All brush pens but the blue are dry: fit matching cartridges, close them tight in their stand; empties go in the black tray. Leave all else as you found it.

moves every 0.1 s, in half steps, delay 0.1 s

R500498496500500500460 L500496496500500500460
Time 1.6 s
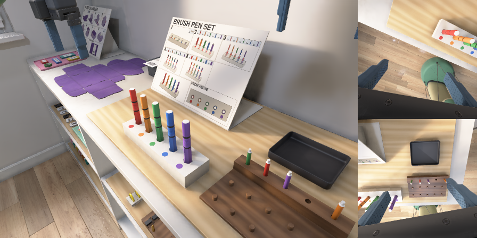C534 R557525350500600500577500436110e609524249 L429537387500600500577500436110e317538373

R483504494500502500460e496490502 L514500497500506500460
R459512490500504500460e493464495 L534508498500516500460
R434522487500506500460e489440489 L552516500500526500460
R414530483500508500460e481426490 L560518500500532500464
R404534482502508500462e476428497 L562518499502532500500
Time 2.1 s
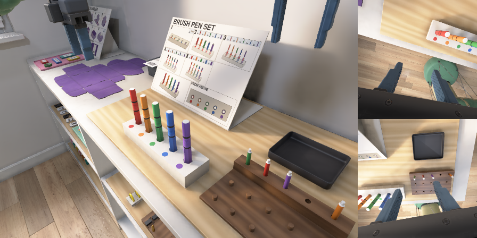C534 R540531348501600500574499432030e607511245 L441541388500600500562500422040e324536378

R397536481502510502500e475456515 L566520499502534500500
R401536480500510502500e477486533 L566520499500532500500
R402538482500508502500 L568520501500532500500
R400536482500508502500 L561518502500530500500
R399536480500510502500 L550514499502526498500
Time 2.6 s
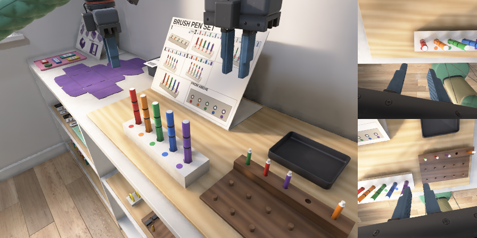C534 R516541344500600500568500427024e600504252 L457547389499600500538500408040e339535386

R414528483500508500500 L530506497502542498500
R430522485500506500500e476498537 L512500495500574500500
R461512490 L504498496500594500500
R485504494 L502496496500600500500e504506504
R500498496 L502496498500600500500
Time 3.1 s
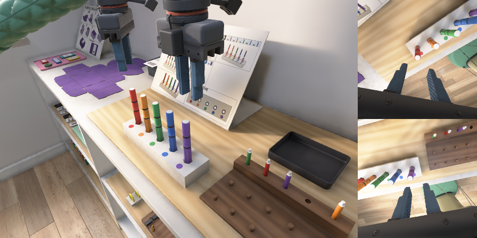C534 R500547342501600500565499424024e595502259 L461549388500600500469500405040e343536388

L502496498500598500500
L500498498500600500500
L500496498500600500500e509512505
L500498496500572500500
L500496496502532500500
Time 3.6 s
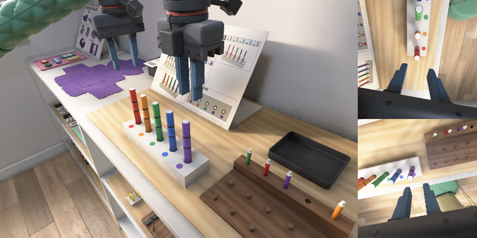C534 R500547342500600500565500424024e595502259 L461549389500600500407500464040e344539388

L500496496502506500500
hold
L500496496500500500500
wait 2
R499494494
hold
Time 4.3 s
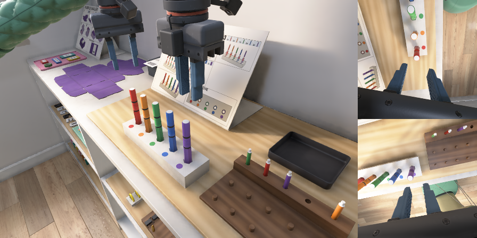C534 R500547341500600500565500424024e595502259 L461549388500600500406500465040e344539388

hold
L502500498500500500492
L502520498
L502542496
L504558496
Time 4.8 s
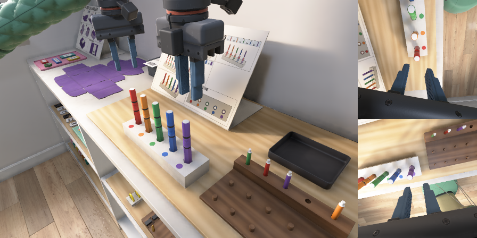C534 R500547341500600500565500424024e595502259 L461552388500600500406500465032e343541388

L504564498e494524499
L502564498e492518497
L502558496
L502556496
L500554498
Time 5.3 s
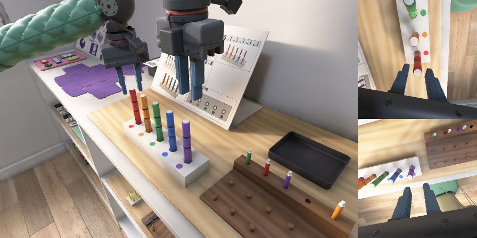C534 R500546341500600500565500424024e595502259 L462572388500600500406500465032e340546387

L500548498
L500540496
L500522496
hold
hold
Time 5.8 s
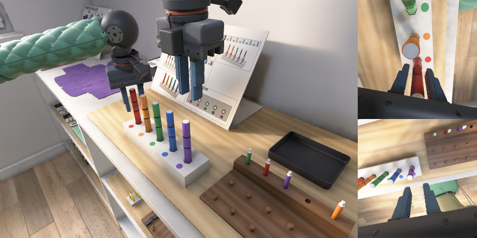C534 R500547341500600500565500424024e595502259 L462581388500600500406500465032e338549386

L502496498500500500481
hold
hold
hold
hold
L500496496500500500494
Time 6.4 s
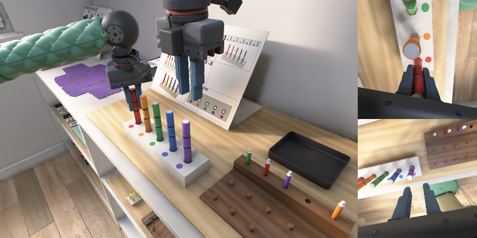C534 R500547341500600500565500424024e595502259 L462581388500600500406500465017e339549387

hold
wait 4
L500494496
hold
L502494496
hold
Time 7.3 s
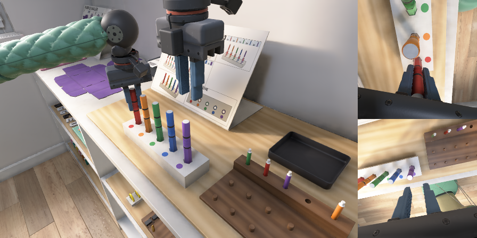C534 R500547341500600500565500424024e595502259 L462580388500600500406500465017e338549387

hold
L500496496500454500500
L500496496500406500500e504498502
L500496496500392498500
L500496496500392500500
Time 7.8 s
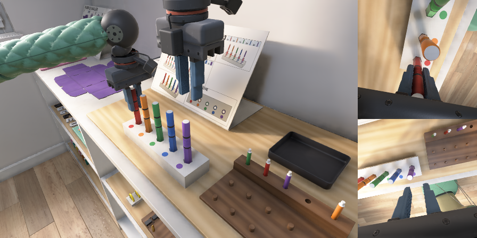C534 R500547341500600500565500424024e595502259 L462580388500600500447501415017e338548386

L500496496500390500500e504496502
L502496496500390500500
L500496496500390500500
L500496496498390500500
L500496496498392498500e504498502
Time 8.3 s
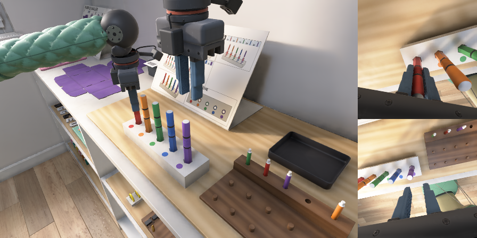C534 R500546341500600500565500424024e595503258 L462580388500600501538501407017e338548386

L500496496500390500500
L500496496500392500500
L500498496498390500500e504496502
L500496496498390500500
L500496496500390500500
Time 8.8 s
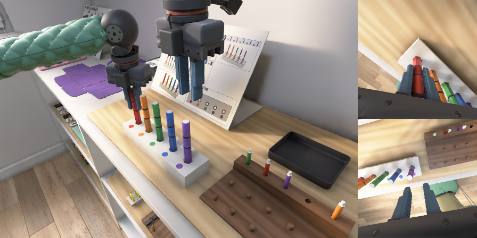C534 R500547341500600500565500424024e595502259 L462580388500600501600500498017e338546386

L502496496500390498500
L502496496500392498500e504496502
L500496496498390500500
L500496496498400498514
L500496496500436498509
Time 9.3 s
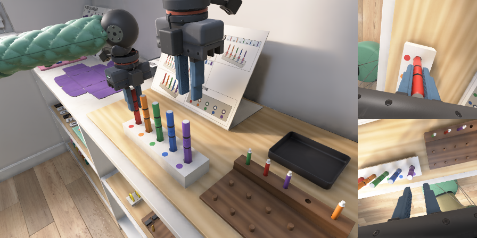C534 R500547341500600500565500424024e595502259 L462580388500600500558499581017e338545386

L500496496500480500500
hold
hold
hold
L502496498500508500500
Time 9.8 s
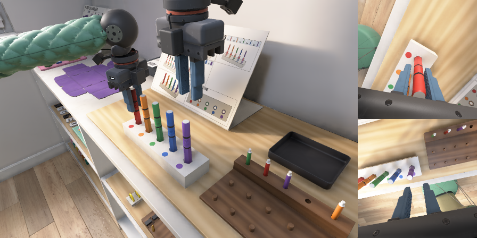C534 R500547341500600500565500424024e595502259 L462580388500600500555500583026e338545386

L502496498500546500500
L500496498500586500500e508504503
L500498498500606500500
L500496496500610500500
L500496496500610500500e508504503
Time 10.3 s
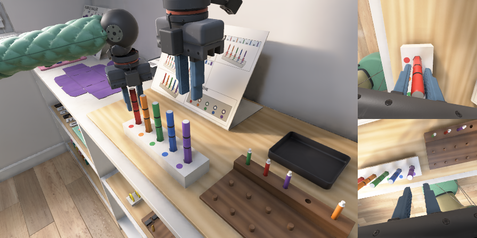C534 R500547341500600500565500424024e595502259 L462580388500600500599500512026e338546386

L500496498500610500500
L500496498500610500500
L500498496502608500500e504504502
L502498498502610500500
L500496498500610502500
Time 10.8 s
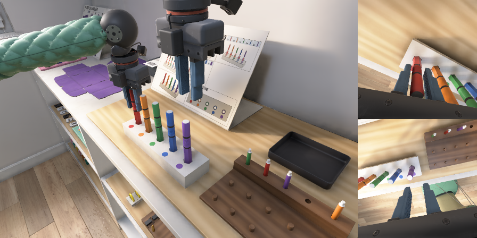C534 R500547341500600500565499424024e595503259 L462580388501600500568500427026e338547386

L500496498500610502500
L500496496500608500500e508502503
L502496496500610500500
L502496496500610500500
L500498498500608500500e508508503
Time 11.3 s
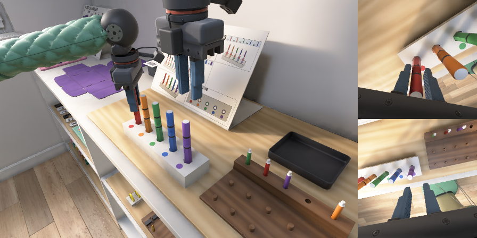C534 R500547341500600500565500424024e595502259 L462580388500600500461500408026e338548386

L500496498500610500500
L500496498502610500500
L500498496502612500500e504504502
L500498496500612500500
L502494498500608500500
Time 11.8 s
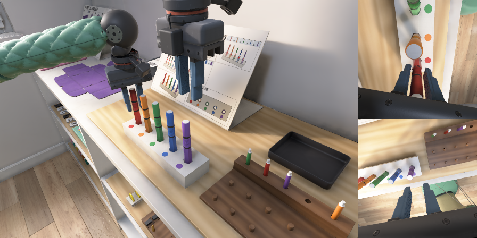C534 R500547341500600500565500424024e595503259 L462580388500600500401500488026e338549386

L502496498500610500500e506502503
L500498496500610500500
L500496496500610500500
L500498498500608500500
L500496498500610500500e508508503
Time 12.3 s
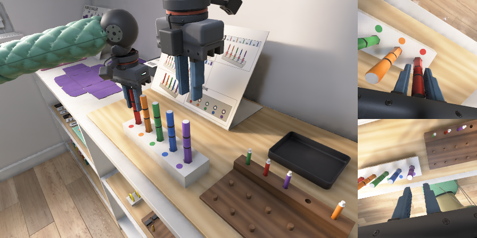C534 R500547341500600500565500424024e595502259 L462580388500600500439500580026e339550387

L500496498502602500500
L502496496502564500500
L500496496500522500500
hold
L500496498500500500487
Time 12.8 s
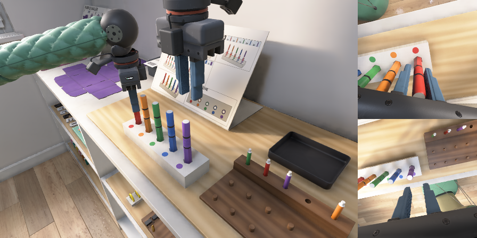C534 R500547341500600500565500424024e595502259 L462580388500600500475500597026e339551387

hold
hold
hold
L502496496500492500500
L502496496500452500494e504494502
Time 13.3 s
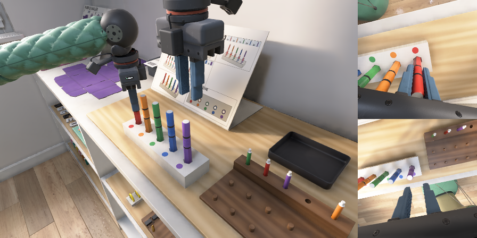C534 R500547341500600500565500424024e595502259 L462580388500600500473500596017e339551387

L502496498500412500500
L500496498500396500500
L500498496500390500500
L500498496500390500500e504500502
L500498496500390500500
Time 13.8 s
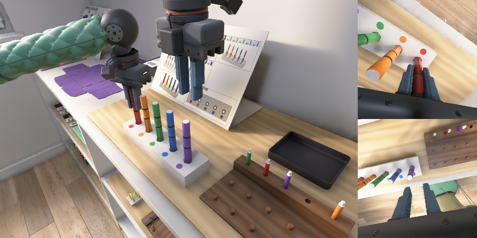C534 R500547341500600500565500424024e595502259 L462580388500600500406500533017e339549387

L500496496500390500500
L502496496500390500500e502494502
L502496496500392500500
L500496496500392500500
L500496498500390500500
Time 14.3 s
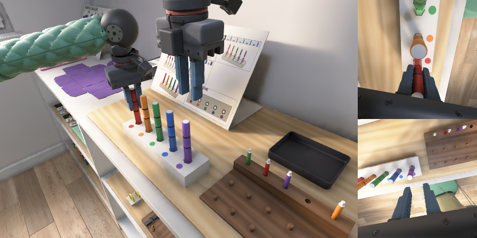C534 R500547341500600500565500424024e595502259 L462580388500600501424500435017e338548386

L500496498498390500500
L500496496500392500500e502494502
L500496496500390500500
L500496496500390500500
L500498496500388500500
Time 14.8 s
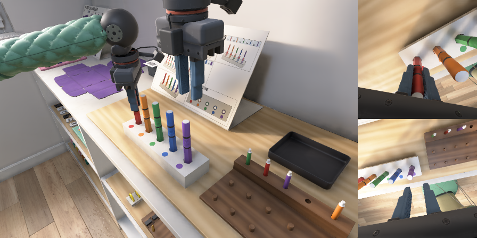C534 R500547341500600500565500424024e595502259 L462580388500600501517501402017e338547386

L500498496498388500500e504496502
L500496496498390498500
L500496496500392500500
L500496496500390500500
L502496496498388500500e506498503
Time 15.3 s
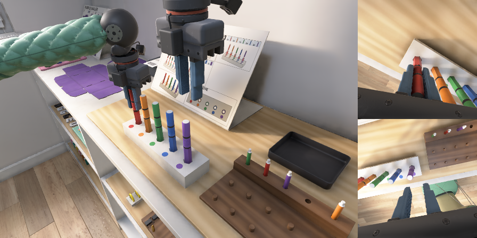C534 R500547341500600500565500424024e595502259 L462580388500600501597500477017e338547386

L500496496498390498500
L500496496500392500500
L500496496500390500500e502498502
L502496496500390500500
L502496496500400498515
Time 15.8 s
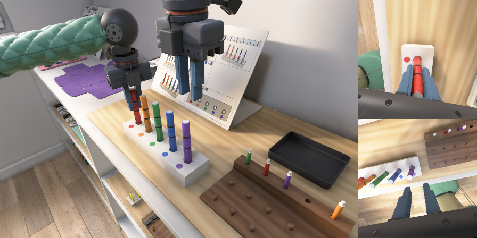C534 R500547341500600500565500424024e595502259 L462580388500600501569500573017e338545386

L500496496498440498509
L500498496498480500500
hold
L502496498500500500500
hold
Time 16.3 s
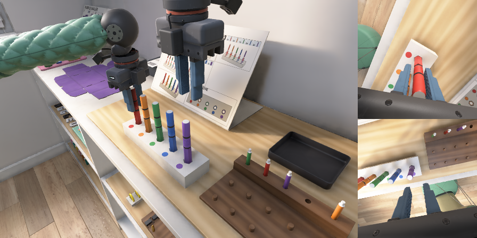C534 R500547341500600500565500424024e595502259 L462580388500600500555500584026e338545386

L500496498
hold
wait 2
L500496496500546500500e502500502
L500496496500594500500
L500496498500610500500
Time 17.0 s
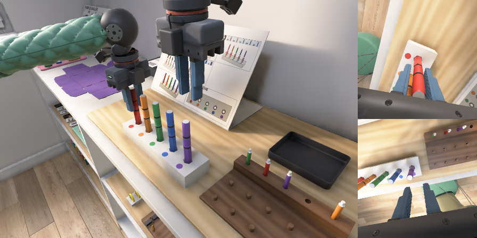C534 R500547341500600500565500424024e595502259 L462580388500600500586500551026e338545386

L502498498500608500500e504506504
L502498498500608500500
L500496498502608500500
L500496496502610500500e508508503
L500496496500610502500
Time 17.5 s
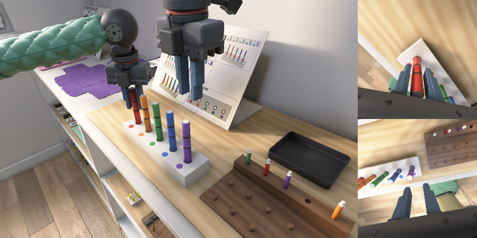C534 R500547341500600500565500424024e595502259 L462580388500600500587500452026e338547386

L500496498500608502500e506500503
L502498498500610500500
L502496498500610500500
L500496496500608500500
L500496496500608500500e506508503
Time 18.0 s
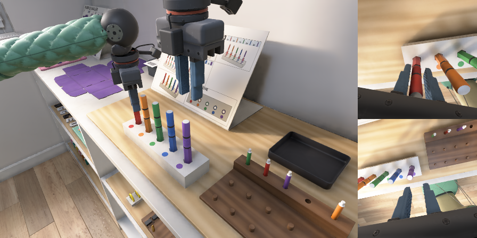C534 R500547341500600500565500424024e595502259 L462580388500600500501500400026e338548386

L500498498500610500500
L500498498500608500500e504502502
L500498496500608500500
L502494498502608500500
L502494498502610500500
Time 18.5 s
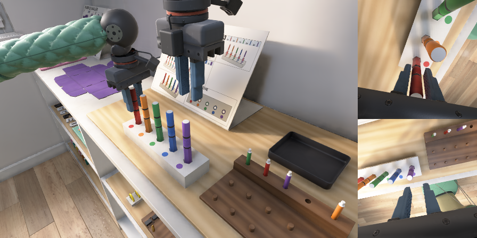C534 R500546341500600500565500424024e595502258 L462580388500600500420500440026e338549386

L500496496500610500500e508504503
L500498496500610502500
L500498498502608500500
L500498498500610500500e502506502
L500496498500610500500
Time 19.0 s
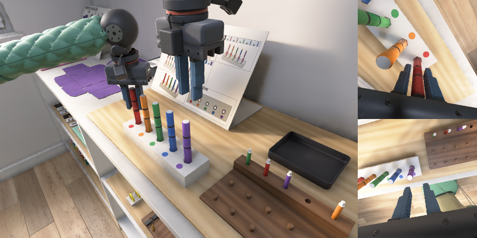C534 R500547341500600500565500424024e595502259 L462580388500600500413500548026e339550387

L502494496500610500500
L502496496500610500500e506506503
L500498498500602500500
L500496498500562500500
L500496496500520500500
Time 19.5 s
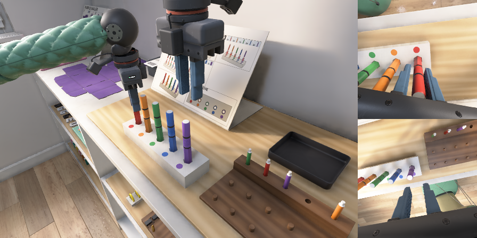C534 R500547341500600500565500424024e595502259 L462580388500600500473500596026e339550387

hold
L500496498500500500487
hold
hold
hold
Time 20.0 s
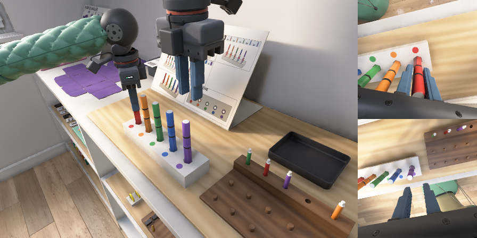C534 R500547341500600500565500424024e595502259 L462580388500600500475500597017e339550387

L502498496502492500500
L502498496502454500500
L500496496500412500494e504498502
L500496498500392500500
L500498498500390500500
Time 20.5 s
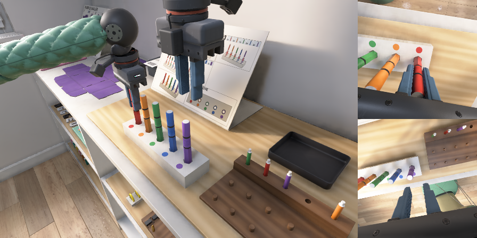C534 R500547341500600500565500424024e595502259 L462579388500600500421500561017e339550387

L502498496500392500500e502496502
L502496496500390500500
L500496496500392500500
L500496496500392498500
Re497508508 L500496496500390498500e502498502
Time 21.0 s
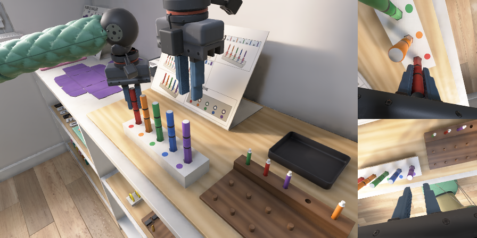C534 R500547341500600500565500424024e595502259 L462579388500600501408501461017e338549386

L500496496498390500500
L502496496498392500500
L502498496500390500500e508498503
L500498496500394500500
L500496496498392498500
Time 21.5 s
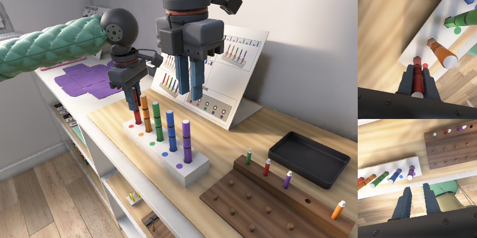C534 R500546341500600500565500424024e595502259 L462579388500600501476501403017e338548386

L500496498498390498500e506498501
L500498498498392500500
L500498496500390500500
L502496496500390500500e502496502
L500496496500390500500
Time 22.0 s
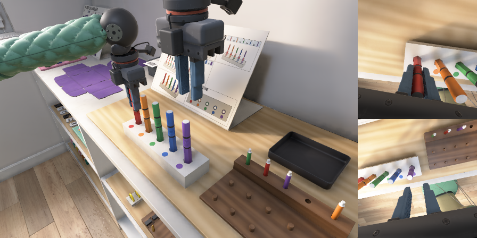C534 R500547341500600500565500424024e595502259 L462579388500600501579500439017e338546386

L500496496500392500500
L500498496498392498500
L500498496498390498500e504500502
L500496496500390500500
R502498496 L502496496500390500500
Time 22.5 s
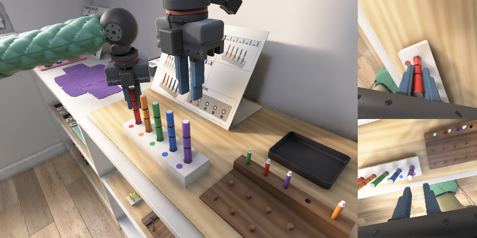C534 R500547341500600500565500424024e595502259 L462579388500600501592500539017e338546386

L502498496498392500500e502494502
L500498496498400500515
L500496496500436500509
hold
hold
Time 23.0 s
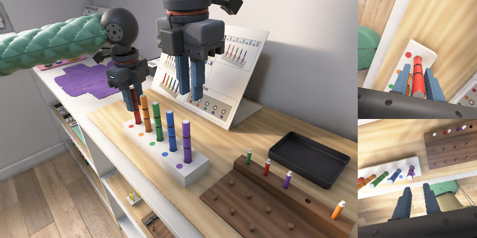C534 R500547341500600500565500424024e595502259 L462579388500600500555500583026e338544386

L500496498500500498500
hold
L502498498500500500500
hold
hold
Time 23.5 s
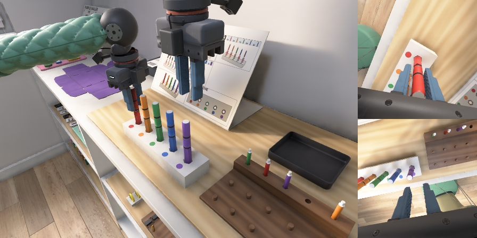C534 R500547341500600500565500424024e595502258 L462579388500600500555500583026e338545386

L500496496500546500500
L500496496500592500500
L500496498500608500500
L500496498500608500500e508504503
L500496496500610500500
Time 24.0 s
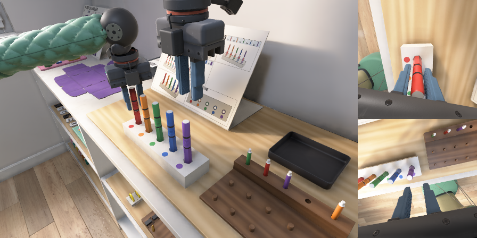C534 R500547341500600500565500424024e595502259 L462579388500600500599500512026e338546386

L500496496502612500500
L500498498502608502500e504504504
L500496498500608502500
L502496498500608500500
L502498498500608500500
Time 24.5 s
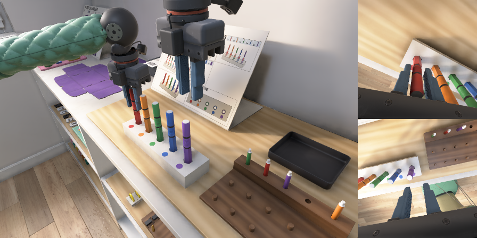C534 R500547341500600500565500424024e595502259 L462579388500600500568500427026e338547386

L500496496500610500500e508506503
L500496496500608500500
L500496498500608500500e508504503
L500498498500608500500
L502496496502612500500
